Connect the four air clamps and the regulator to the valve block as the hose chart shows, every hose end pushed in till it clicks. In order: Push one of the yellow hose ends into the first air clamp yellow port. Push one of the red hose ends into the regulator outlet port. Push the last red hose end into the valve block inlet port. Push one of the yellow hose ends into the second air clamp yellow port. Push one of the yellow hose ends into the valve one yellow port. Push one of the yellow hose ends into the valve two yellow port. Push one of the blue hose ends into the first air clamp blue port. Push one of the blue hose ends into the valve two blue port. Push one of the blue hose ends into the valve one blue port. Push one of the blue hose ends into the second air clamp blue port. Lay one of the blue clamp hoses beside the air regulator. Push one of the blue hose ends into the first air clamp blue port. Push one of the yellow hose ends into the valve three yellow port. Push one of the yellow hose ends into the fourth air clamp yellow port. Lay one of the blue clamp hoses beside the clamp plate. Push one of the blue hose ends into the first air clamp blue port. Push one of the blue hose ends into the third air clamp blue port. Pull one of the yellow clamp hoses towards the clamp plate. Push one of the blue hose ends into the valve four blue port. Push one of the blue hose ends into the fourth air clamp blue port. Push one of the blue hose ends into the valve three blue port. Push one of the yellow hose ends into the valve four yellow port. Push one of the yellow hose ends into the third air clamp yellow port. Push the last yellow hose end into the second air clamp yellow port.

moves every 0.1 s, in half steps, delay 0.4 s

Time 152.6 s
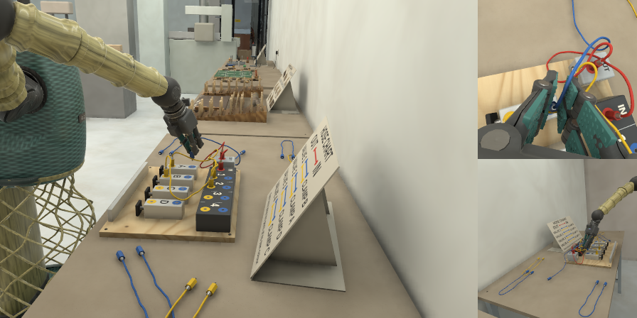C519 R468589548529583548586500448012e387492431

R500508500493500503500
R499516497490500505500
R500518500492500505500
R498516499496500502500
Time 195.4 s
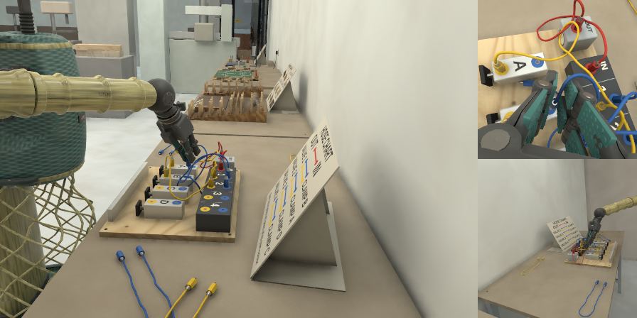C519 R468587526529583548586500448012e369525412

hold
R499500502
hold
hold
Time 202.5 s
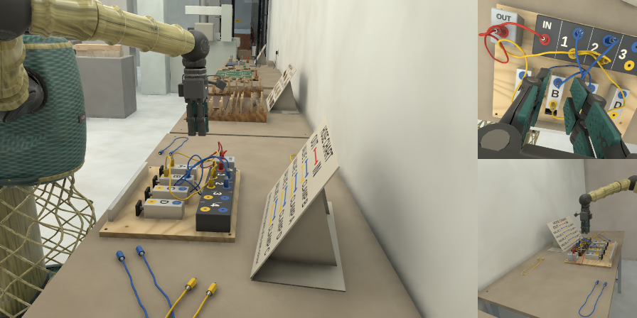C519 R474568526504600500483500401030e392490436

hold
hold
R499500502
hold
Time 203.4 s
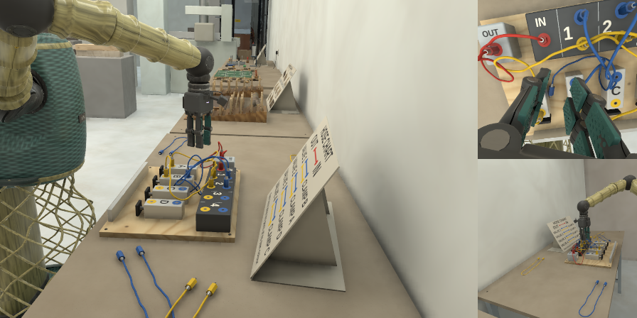C519 R474578532500600500455500410030e400488442

R492542509497460482500e499524483
R495546504499478490500e504520490
R498546503500490496500e509518496
R498542503e513516501
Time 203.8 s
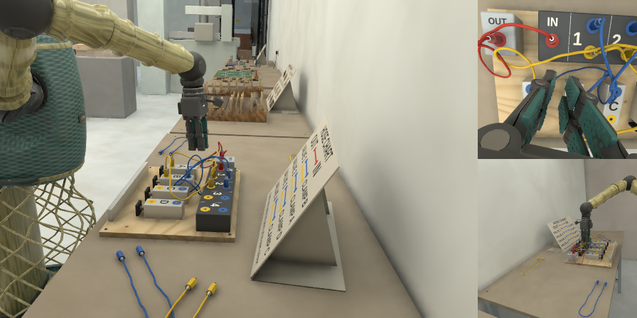C519 R473583533511599498479500402016e400489441

R499532502e512512503
R500524500
R500514500
hold
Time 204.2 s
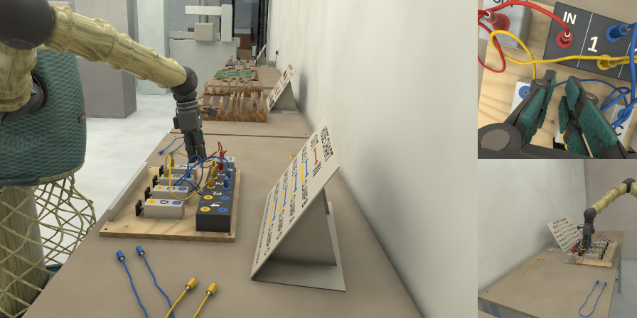C519 R472594534518598499494500400016e401495439

hold
hold
R501508503
R502516504
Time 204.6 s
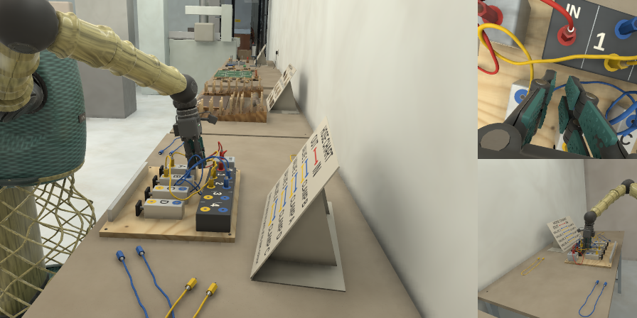C519 R472597534518598499494500400016e402496440

R503522502
R502524501
R499526502
R499524502e511514502
R502524501e510514499
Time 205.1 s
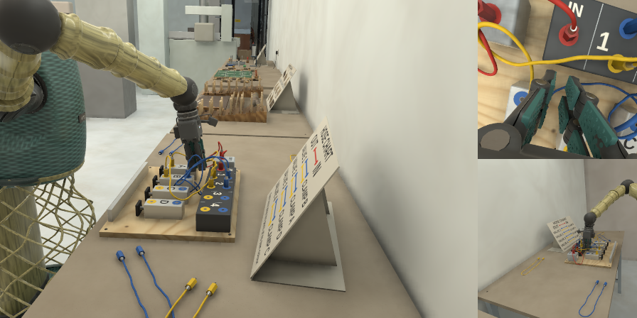C519 R472600534518598499494500400016e403496440

R500524500e509512501
R499524502
R501520503
R500512504
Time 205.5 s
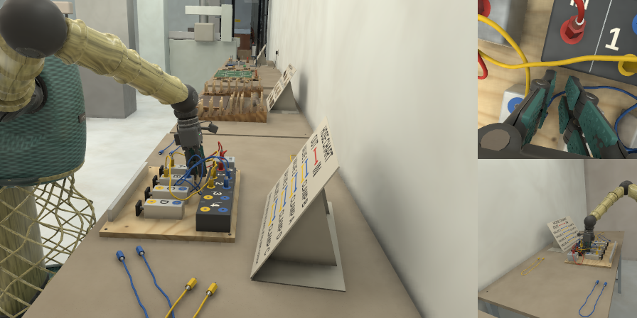C519 R472605534518598499494500400016e406498441

R500506504498500499485
hold
hold
hold
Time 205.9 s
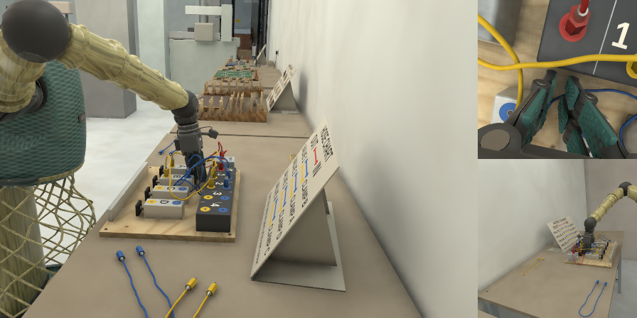C519 R472609534518598500494501400015e407500441

hold
hold
hold
hold
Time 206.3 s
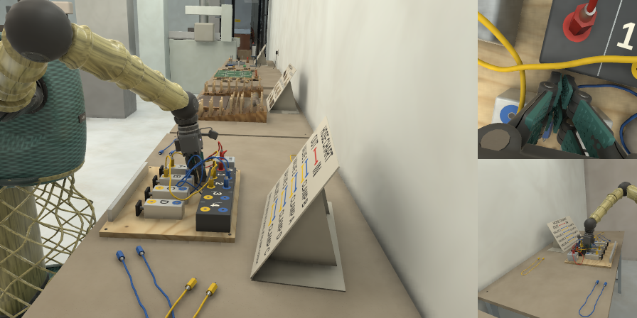C519 R472610534518598499494500400003e408500442

R500488500
R500474500
R499458502
R499446502e481486493
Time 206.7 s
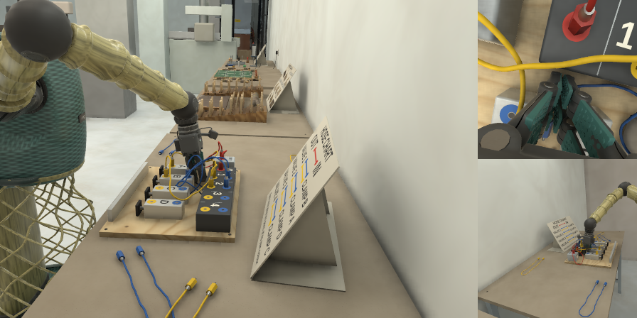C519 R472609534518598499494500400003e408500442

R499434502e476484490
R500430500
R503428499499504502500
R508428502499508502500e485474505
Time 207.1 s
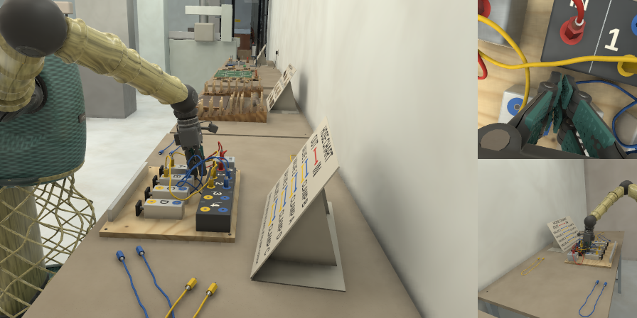C519 R472603534518598499494500400003e406497441

R515428507501514503500e492474509
R522430506501520505500e500470519
R531434507501526505500e507466527
R533438508501530505500e509468531
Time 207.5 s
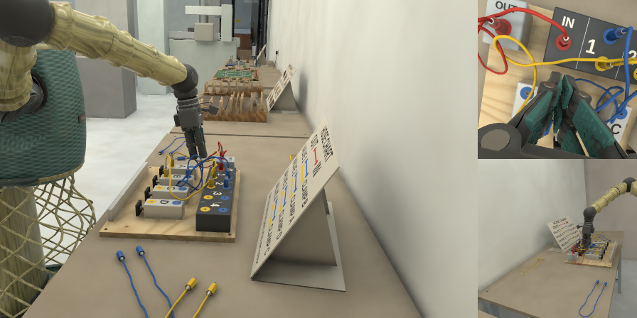C519 R473588534518598499492500400003e400493440

R528448508500526504500e509474527
R518462504500518504500
R511482502501510503500
R504494500500504500500
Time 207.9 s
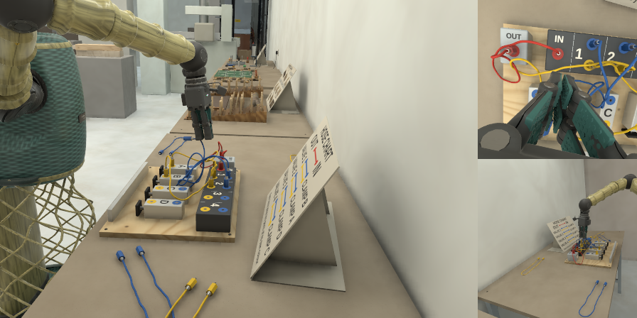C519 R478573535514599497476501403003e400486443

hold
R499500502
hold
hold
